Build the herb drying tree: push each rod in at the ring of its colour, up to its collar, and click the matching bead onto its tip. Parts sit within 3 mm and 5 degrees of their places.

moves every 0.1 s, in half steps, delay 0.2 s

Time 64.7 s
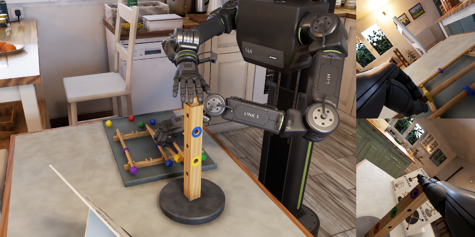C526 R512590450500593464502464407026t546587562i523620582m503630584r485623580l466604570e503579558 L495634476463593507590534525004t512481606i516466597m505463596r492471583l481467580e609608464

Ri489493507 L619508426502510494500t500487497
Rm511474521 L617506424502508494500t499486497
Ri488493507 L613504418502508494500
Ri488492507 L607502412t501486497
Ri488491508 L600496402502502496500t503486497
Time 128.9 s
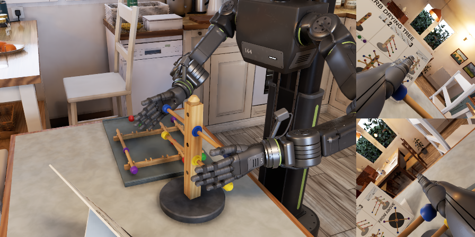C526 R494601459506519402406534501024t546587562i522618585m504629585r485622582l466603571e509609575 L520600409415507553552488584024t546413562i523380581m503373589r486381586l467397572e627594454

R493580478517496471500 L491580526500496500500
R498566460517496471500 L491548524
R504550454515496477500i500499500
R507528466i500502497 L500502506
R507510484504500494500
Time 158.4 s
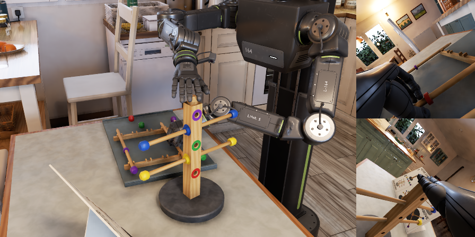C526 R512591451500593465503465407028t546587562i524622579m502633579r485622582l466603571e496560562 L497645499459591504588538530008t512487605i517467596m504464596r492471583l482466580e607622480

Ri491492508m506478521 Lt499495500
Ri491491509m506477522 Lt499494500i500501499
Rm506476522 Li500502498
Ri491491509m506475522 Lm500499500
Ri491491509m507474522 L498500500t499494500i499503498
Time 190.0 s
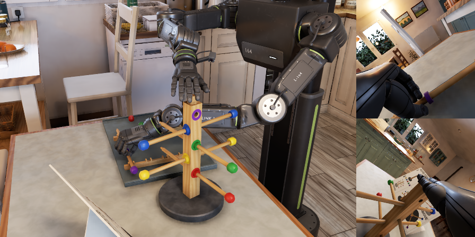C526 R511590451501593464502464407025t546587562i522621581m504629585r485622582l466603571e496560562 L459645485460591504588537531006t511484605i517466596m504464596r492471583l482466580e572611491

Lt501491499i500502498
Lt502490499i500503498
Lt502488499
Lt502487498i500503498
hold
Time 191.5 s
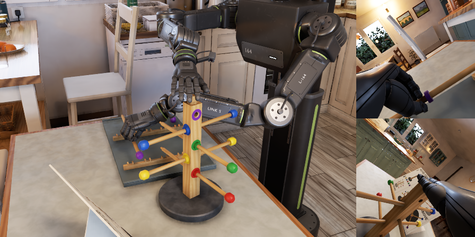C526 R511590451501593464502464407025t546587562i523621581m504629585r485622582l466603571e496560562 L469632490461591511588533535004t512481606i517465597m504463596r492471583l482466580e582615486

L624492551530496491500
L627488541530496491500
R500528504 L629484527528496491500
Rm514475519 L630478507526496491500
L631472489522498491500
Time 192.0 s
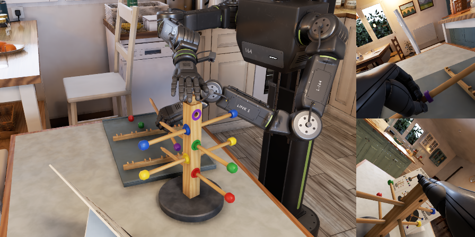C526 R511590451501593464502464407025t546587562i522621581m504629585r485622582l466603571e496560562 L496629501465589530587520544004t512481606i517465597m504463597r492471583l482466580e603623482

L625468469518498493500
L620464455516498493500
L614460440512496494500
Ri486488510 L609458432510496494500
L603458424508498496500
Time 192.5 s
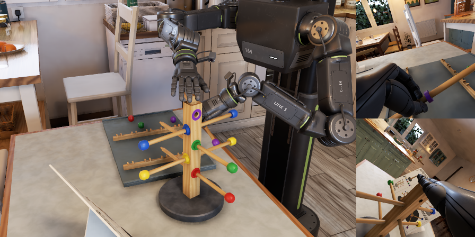C526 R511590451501593464502464407025t546587562i522621581m504629585r485622582l466603571e496560562 L524622496468585542587509549004t512481606i517465597m504463597r492471583l482466580e627619474

L597456418506498496500
L593454411504498496500
L588454409
L584452405502498498500e592416498
L578452403500498498500e572446513
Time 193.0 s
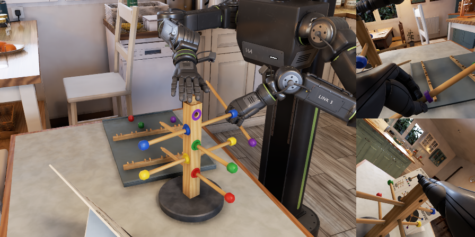C526 R511590451501593463502463407025t546587562i522621581m504629585r485622582l466603571e496560562 L546612479469584545586505551004t512481606i517465597m504463597r492471583l482466580e653600466

L574452399e549474520
Ri486488509 L570452395498496498500
L566452388496496498500
L558452384492496498500e500494496
Ri486488509 L547454382490496498500e489482482
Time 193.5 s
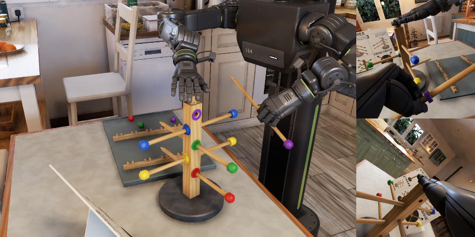C526 R511590451501593463502463407025t546587562i522620581m504629585r485622582l466603571e496560562 L563602458469584544585504553004t512481606i517465597m504463597r492471583l482466580e664593469

L533456377488494498500
L511458374484494497500
L491462376480492497500t501493499m500502499
L474472395480494497500t502490498m500503498
L465480417482494499500t503487497m500504497
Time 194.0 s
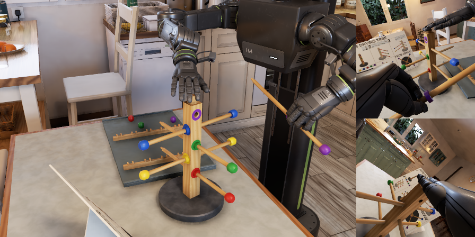C526 R511590451501593463502463407025t546587562i522620581m504629585r485622582l466603571e496560562 L571592431469588537584507555004t512481606i517465597m504463597r492471583l482466580e661584462

L463488433482494499500t503486497m500504497
Ri486488510 L460490434482492499500e471448473
L455492432480492499500t502485497i500504498
L443492430480492499500
Ri486488510 L427492427478494499500
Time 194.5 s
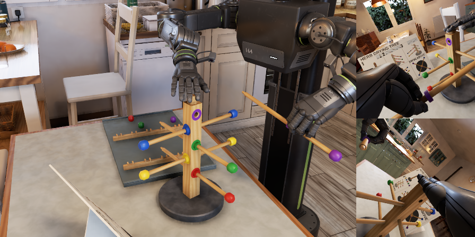C526 R511590451501593463502463407025t546587562i522620581m504629585r485622582l466603571e496560562 L564589414469592524582513556003t512481606i517465597m504464596r492471583l482466580e655571455

L413492421474492499500
L405492424472494499500
L404492440474494499500
L421494463478494499500
L451496482
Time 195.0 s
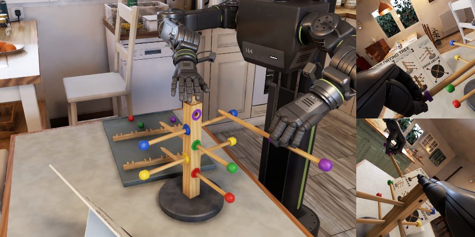C526 R511590451501593463502463407025t546587562i522620581m504629585r485622582l466603571e496560562 L547587397469595507580522557003t512480606i517465597m504464596r492471583l482466580e631580449

hold
hold
hold
hold
L492502510504508502500
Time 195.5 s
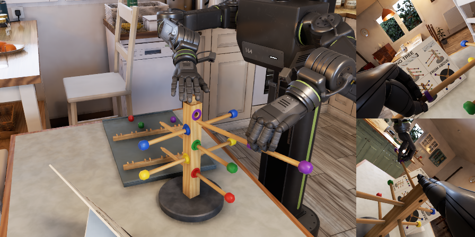C526 R511590451501593463502463407025t546587562i522620581m504629585r485622582l466603571e496560562 L539587393470595499578526557003t512480606i517465597m504464596r492471583l482466580e625580448

L483504517506516504500
L479504525506514504500
L477502527504508504500
Ri486488509 L479502527
L479500527
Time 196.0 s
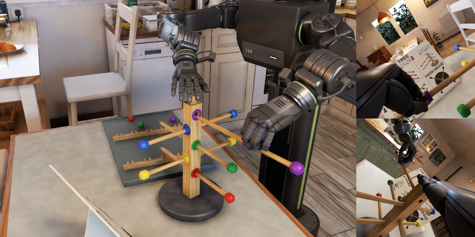C526 R511590451501593463502463407025t546587562i522620581m504629585r485622582l466603571e496560562 L536587397467594504582526552003t512480606i517465597m504464596r492471583l482466580e623581449

L481500527
L481500527
Ri486488509 L483502521
Ri487490508 L485502517t503493499m500501500
Lt505490499i500503499
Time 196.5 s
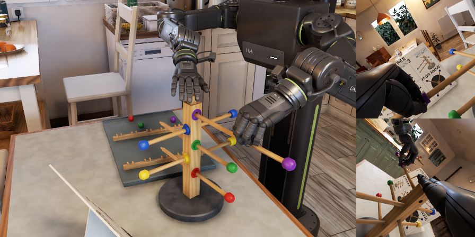C526 R512590451500593463502463407024t546587562i521619583m503629586r485622582l466603571e496560563 L534587401467594504581526552003t510480605i517465597m504464596r492471583l482466580e623582449

Rm515476518 Lt506488498
Ri488489509 Lt507487497
Ri487489509 L494500508t507486497i500503498m500501499
L473500535m500502498
Ri488490509 L449500568
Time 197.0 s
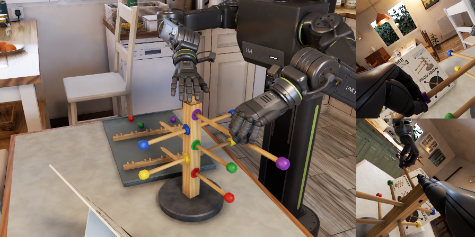C526 R511590451501593463502463407025t546587562i522620582m504629585r485622582l466603571e496560563 L532587403467594504582526551004t513480606i517464598m504463596r492471583l482466580e623583449

L432500593
L426500601
L426500603498500500500
Ri488490508 L428498599
Ri488491508m514475518 L441500582
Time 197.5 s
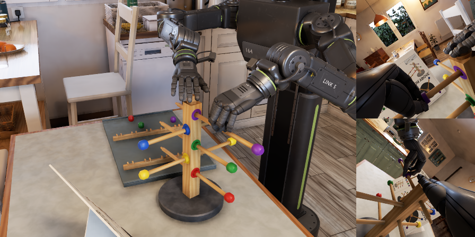C526 R511590451501593463502463407025t546587562i522620582m504629585r485622582l466603571e496560563 L521587419467594504582526551004t514480606i516464597m504463596r492471583l482466580e617586450

L456500560
L475500535
Ri488491508 L487500518
L496502504t498494499m500501499
Rm514476517 L500500498t497491498i500502499m500502499
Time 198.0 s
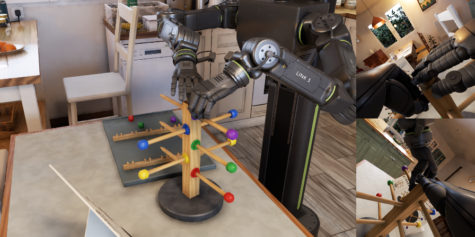C526 R511590451500593463502463407024t546587562i522620582m504628586r485622582l466603571e496560563 L513587429467594503581527551004t514480606i516464597m504463596r492471583l482466580e611587451

Ri489491507 Lt496488498m500503499
Ri489491507 L500500498
Ri489491507 L500502498t497487497m500504498
Ri489491508 Lt498485497
Rm514476518
Ri488490508m514477518 Lt499505499i500501500m500501499
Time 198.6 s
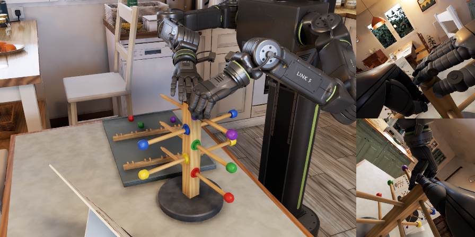C526 R511590451501593463502463407025t546587562i523621581m504628586r485622582l466603571e496560562 L513587429467594503582527551003t512480606i516464597m504463597r492471583l482466580e612587451

Ri488491508 Lt501507500m500502498
Rm514477518 Lt504512500
Ri488490509 Lt505512500m500503497
Ri488490509 Lt501511499
Lt498509499i500501500
Rm514476519 Lt497506499m500502499
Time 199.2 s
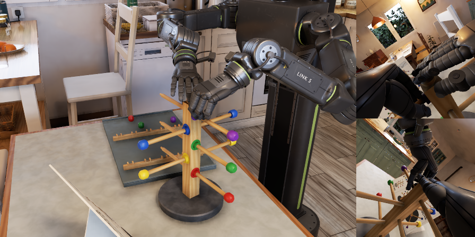C526 R511590451501593463502463407026t546587562i523621581m504630584r485622582l466603571e496560562 L513587429467594503582527551015t515492606i516465597m504464595r492471583l482466580e612587451

Lm500502500
hold
Lm500501501
Rm514475519 Li500501500m500500501
Lt499500500
Lm500499500
Rm513475518 Lm500498500
R502524504 L502498498m500497500
R502506504 L512484488m500499500
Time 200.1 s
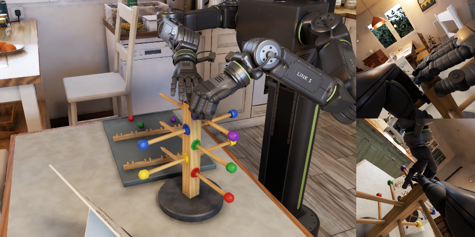C526 R511590451501593463502463407025t546587562i523620581m504629586r485622582l466603571e496560562 L513587429467594503582527551022t512499605i516465598m504464596r492471583l482466580e612587451

R502482504m513476518 L527468477m500501500e518476489
R502462506m513476517 L541456464
R503448518i489493505 L550454454m500501499
R502446556i491497501m510484510e479460533 L556460444m500501499
R502452596i497503497m509492504 L556468442t500498500
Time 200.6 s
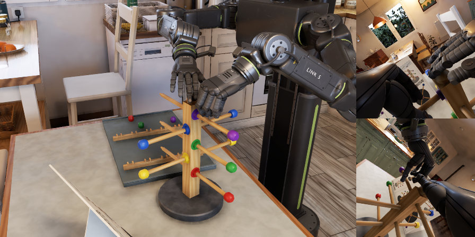C526 R511584451501595467501467405013t546587562i517613589m509612600r485622582l466603571e496556562 L519581422467594504582526551022t512499605i516466598m504464596r492471583l482466580e616583449

R501458626i501508493m509495502 L542480460
R501468630i503506494m504502498 L521490481t500497500
R498480592i503504496m497517488
R500492548i503502497m492520485
R501498514i503501499m491516487
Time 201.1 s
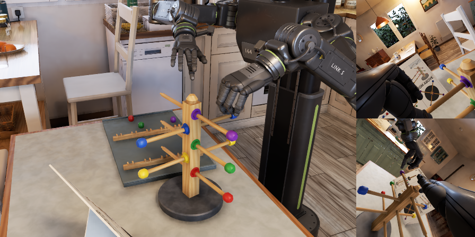C526 R511576474500595468501468405016t546587562i520620582m514611601r485622582l466603571e487551581 L527577414467594503582527551019t512497605i516466598m504464596r492471583l482466580e620580448

Ri502500500
Rm496505495
Lt500499500
hold
L500498506
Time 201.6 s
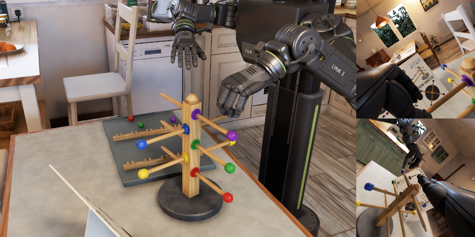C526 R511576475500595469502469405025t546587562i523621581m504628586r485622582l466603571e486550582 L527577414467594503582527551019t512496605i516466598m504464596r492471583l482466580e620580448

L502496508
L502496508
hold
hold
hold
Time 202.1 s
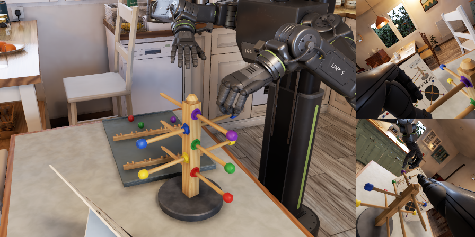C526 R511576475500595469502469405025t546587562i523621581m504629586r485622582l466603571e486550582 L527577415467594503582527551018t512496605i516466598m504464596r492471583l482466580e621580448

hold
Rt505497502i500497503m500499501
Rt518479513i499490511m500493507r500489509l500497503
Rt517455529i498483516m501480515r502452519l503477515
Rt495432538i498476518m501468517r505420499l511443509
Rt457422531i498477514m501469512r506426466l514434483
Rt453444518i499485508m501479506r504457458l511453468
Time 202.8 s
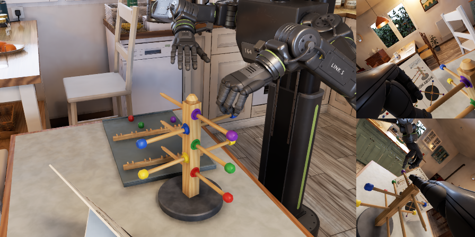C526 R511576475500595469502469405039t564561580i521609593m504616597r486594598l468591581e486550582 L527577415467594503582527551018t512496605i516466598m504464596r492471583l482466580e621580448

Rt466465502l507483469
hold
Rt492493498m500499500r500500496l501500494
Lt507496501i499493504m500498502
Lt530480498i498468509m499484510r500496504l500499501
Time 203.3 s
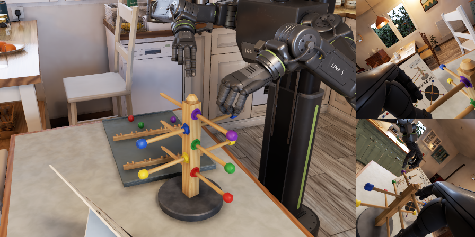C526 R511576475500595469502469405081t518491604i520589604m506590606r491533558l482533552e486550582 L527577415467594503582527551018t512496605i516466598m504464596r492471583l482466580e621580448

Lt546459487i500439501m499447513r497467520l492489507
Lt541442471i505426484m499422496r494431515l484461509
Lt512436461i507446479m500427481r493422499l483442497
Lt491452468i507471481r497441483l491444485
Lt484474483i504490490r499469481l499469485
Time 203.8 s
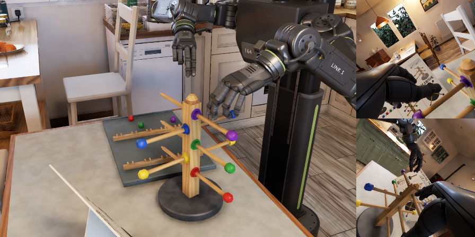C526 R511576475500595469502469405081t513490603i520589604m505589605r491533556l482533550e486550582 L527577415467594503582527551038t563451588i517399597m503402606r487426605l470444591e621580448

Li502494494m500494494l501489492
Rt500501500i500499500m500499499 Lt494496498r501494494l502494494
R487516524504508500500t500506501i500493501m500494500 L506518490510498506500
R468540553508518502500t500511501i500488501m500488500 L517546473521492515500r500498498
R451562578512528504500t500514501i500490500m500487500 L524570461533488521500
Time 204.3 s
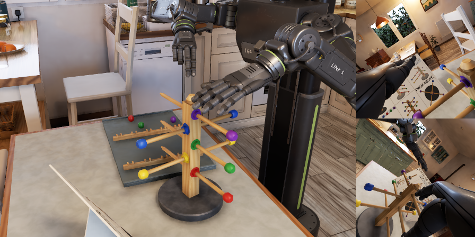C526 R511576475500595469502469405081t513491604i520587605m505589605r491533556l482533550e486551582 L527577415467594504582527551026t548414563i523379581m503372586r485380583l466399574e621580448

R445568588514532505500t500513500m500488500e481516567 L526578459537486523500
R442572592514532505500t500511500i500494499m500488500e485516565 L522578461537486525500
R442570592514532505500t500505500i500491500m500495500 L519578465537486525500
R442572592516532505500t500506500i500495500m500495500 L515576471537486525500
R443572590516534505500i500496500m500497500 L513572476537486525500
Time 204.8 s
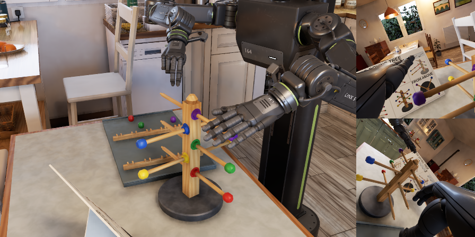C526 R500590492492597478482477404051t513508605i520573606m505570605r491533556l482533550e482555597 L531592407451584523572525564025t547413562i523379581m503371586r485378582l467397571e627589452

R443572590516534505500t500502500i500500499m500498500 L507568484537488525500
R443572590514532505500t500499500e498522556 L504566490537488525500
R443572590514532505500t500501500i500499500m500499500 L498562496539488526500
R443572590514532505500t500507499i500496500m500496499r500501498l500500499 L494560502539486526500
R443572588516532503500t499500500i500499500m500499500r500500499l501500500 L490554510539486526500
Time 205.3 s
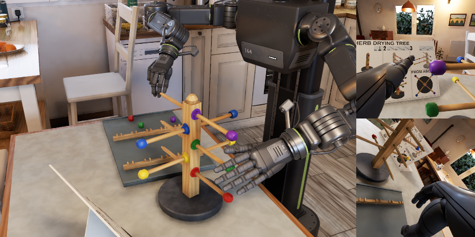C526 R486606511485598491460486410044t513511605i520568605m505567605r491533556l482533550e481560611 L532607402433564539561517577025t547413562i523379581m503371586r485378582l467397571e626599457

R443572588516532505500t500499500i500499500 L485552517537486525500
R443572588516532505500e506518542 L481548523537486525500
R443572590516532505500t500499500 L479548527537488523500
R443570588514532505500 L477546529537488525500
R443570588514534505500 L475544531537488525500
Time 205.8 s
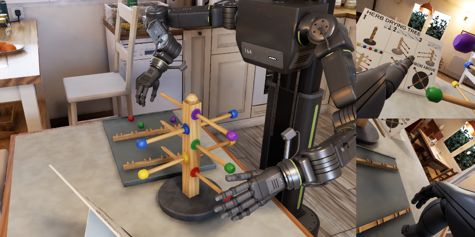C526 R473622531482598506439494421041t513513604i520566605m505566605r491533555l483533550e483565622 L529618405419536546551504586025t547413562i523379581m503371586r485378582l467397571e623609464

R443572588514534505500 L473542537535488523500
R443572588514532505500 L466536545533488521500
R455554568512524504500 L472526539523492515500
R476530539
L496504508
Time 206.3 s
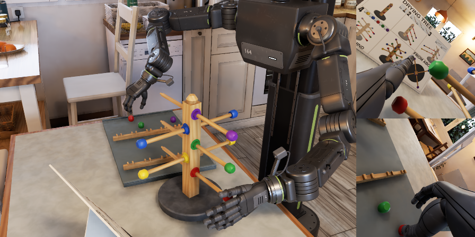C526 R460638550483596521422499438041t513513604i520566605m505566605r491533555l483533550e485571629 L522627412411509545544489589025t547413562i523379581m503371586r485378582l467397571e618619473

hold
hold
hold
hold
R502498500
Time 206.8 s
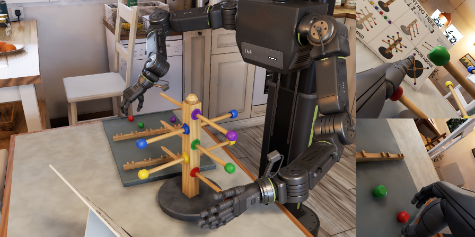C526 R458640553482596523419500441041t513513604i520566605m505566605r491533555l483533550e485571629 L520628414410505544543487589025t547413562i523379581m503371586r485378582l467397571e617619473

R502498498 L504496498
hold
R502498498
hold
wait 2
R498518506t500504500i500496500m500496500e498498492
